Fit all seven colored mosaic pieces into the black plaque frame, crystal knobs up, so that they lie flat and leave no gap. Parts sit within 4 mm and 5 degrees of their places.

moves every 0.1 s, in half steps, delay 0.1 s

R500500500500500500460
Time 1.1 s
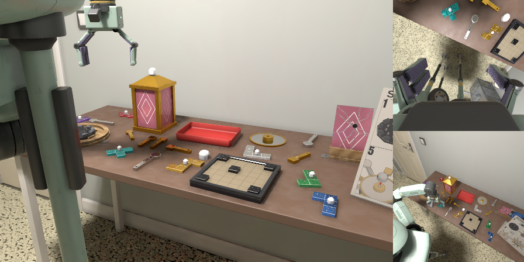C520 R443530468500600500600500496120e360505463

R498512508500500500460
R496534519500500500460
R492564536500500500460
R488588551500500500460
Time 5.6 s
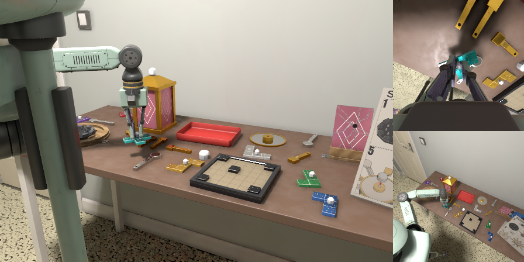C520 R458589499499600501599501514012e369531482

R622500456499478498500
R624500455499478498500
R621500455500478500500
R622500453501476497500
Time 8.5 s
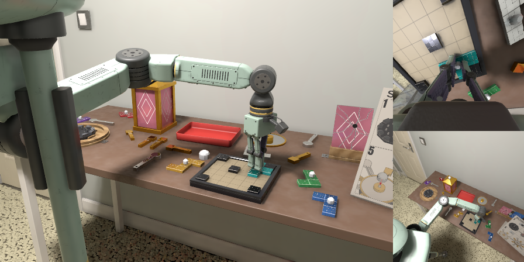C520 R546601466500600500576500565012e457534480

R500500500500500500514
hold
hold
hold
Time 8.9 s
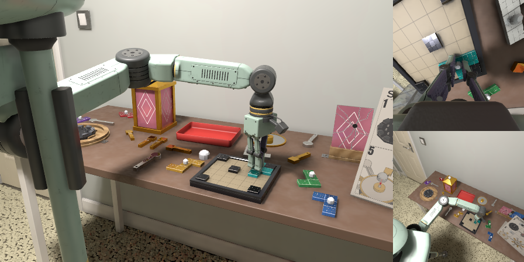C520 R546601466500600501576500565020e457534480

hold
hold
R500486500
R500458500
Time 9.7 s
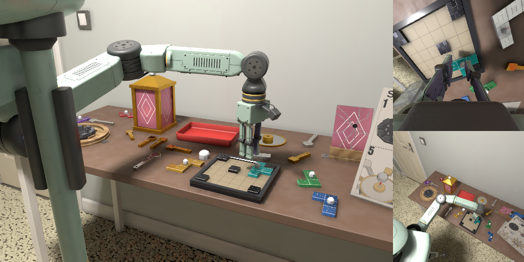C520 R536590469500600501576499565027e446527484

R373492533
R370496535
R368506536
R376518533
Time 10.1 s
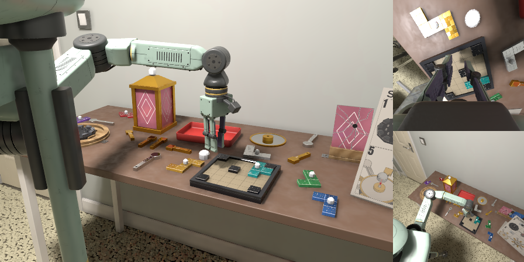C520 R509590476501600501576499565027e419524490

R399530525
R430536517
R462530511
R486516504498500501500
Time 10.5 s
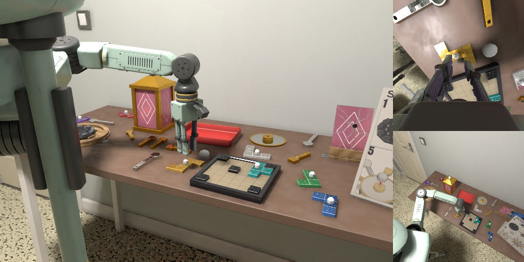C520 R493596480500600500576500565027e404527491

hold
hold
hold
R497526499
R497550499
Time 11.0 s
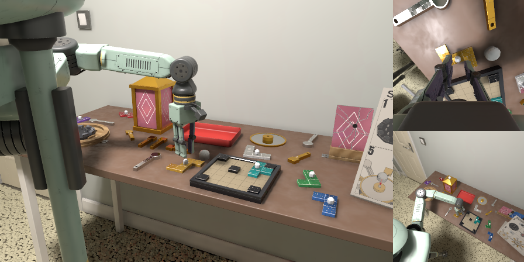C520 R493597480500600500576500565027e403528491

R497546499
R500522500
R500508500
hold
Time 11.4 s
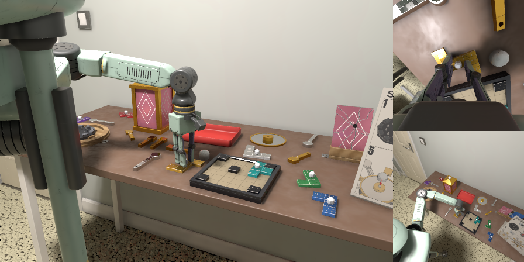C520 R492604480500600500576500565027e404531492

hold
hold
R500500500500500500473
hold
hold
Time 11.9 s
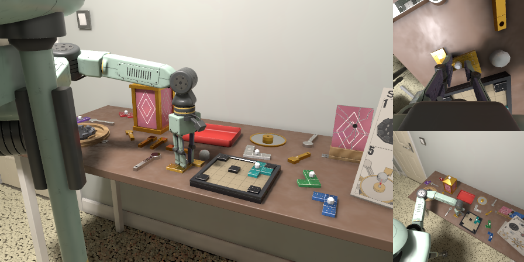C520 R492605480500600500576500565022e404531492

hold
hold
hold
hold
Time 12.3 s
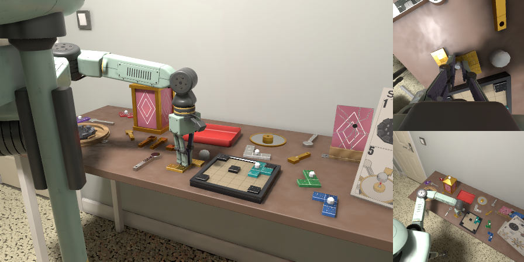C520 R492605480500600500576500565013e404531492

hold
R500484500
R500456500
R508442495500514500500
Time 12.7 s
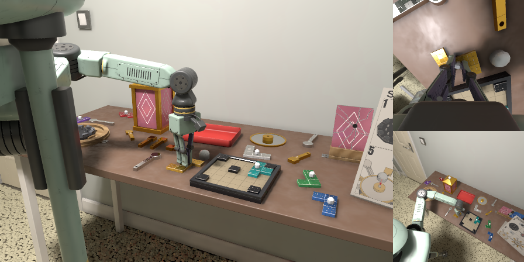C520 R492602480500600500576500565012e403529492

R523450485500538500500
R541462475501562502500
R555468467501578502500
R563474461500584500500
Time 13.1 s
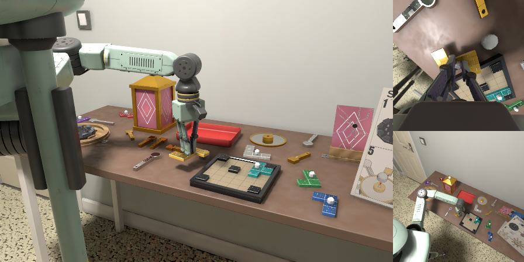C520 R498592476500600500592500539012e411527491

R566484459500586500500
R566494459500586500500
R568498458499584498500
R565504457499582498500
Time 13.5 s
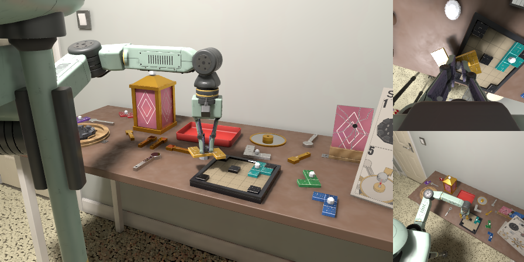C520 R512589468499600500597501478012e427530491

R563510461501582497500
R553516468502572499500
R539516475502554499500
R522512486500530500500
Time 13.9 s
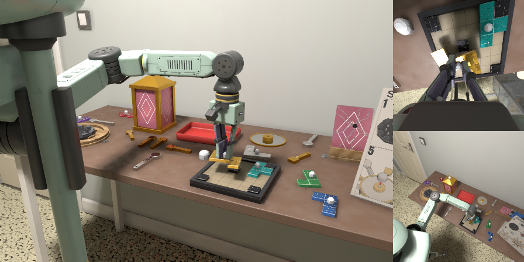C520 R524592460499600500572501430012e440534488

R508506495499512498500
hold
hold
hold
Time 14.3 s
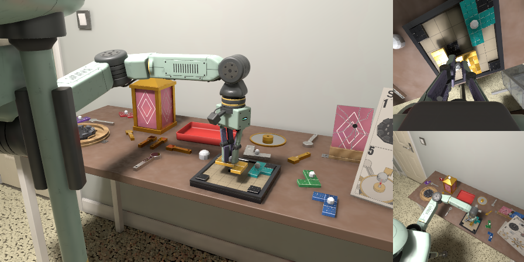C520 R526593459500600500565500424012e440535488

R497518499
R496534498
R496538498500498500500
R499526498
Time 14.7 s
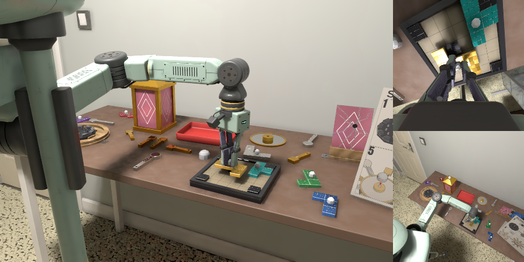C520 R526597459500600500565500424012e440538489

R500518500500500500500
R501512502
R501506502
hold
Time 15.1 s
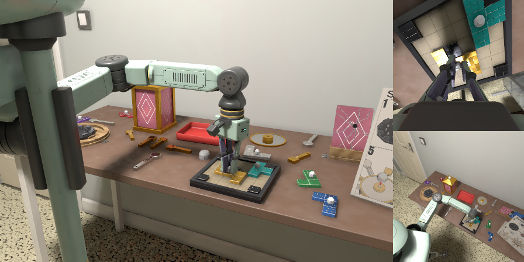C520 R526601459500600500566500425012e440539489

hold
R500500500500500500514
hold
hold
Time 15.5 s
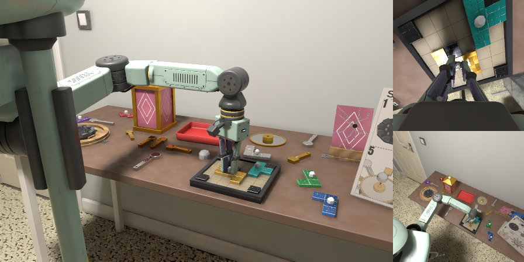C520 R526601459500600500566500425018e440539489

hold
hold
hold
R500486500
R500458500
